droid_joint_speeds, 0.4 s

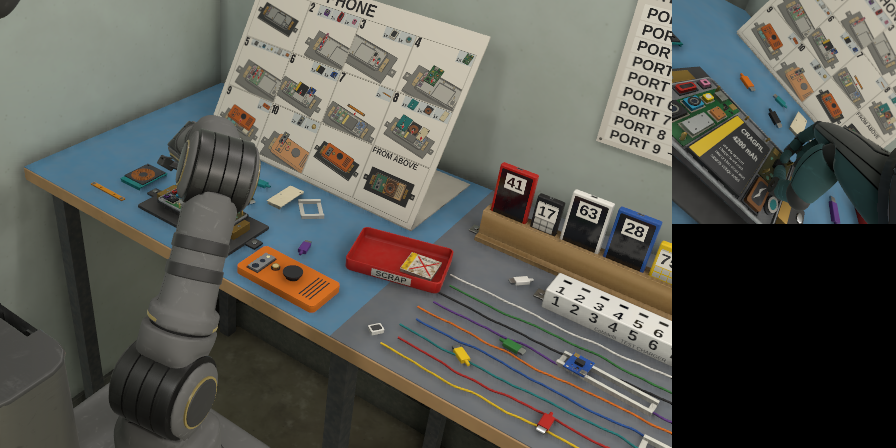R joints -9 29 38 97 -62 46 80, 490 282 28, -1 0 -100, 100 -1 -1, 1, tips 15 29 90, 16 47 92, 5 37 56. Torso joints 404. Base. Camera -364 -495 804, 69 45 -56, 58 -81 7

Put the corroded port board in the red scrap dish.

[0.02, -0.04, 0.03, -0.03, 0.07, 0.04, -0.08, 0.99, 0.000, 0.000, 0.000, 0.000, 0.000, 0.000, 0.000, 0.000, 0.000, 0.000, 0.000, 0.000, 0.000]
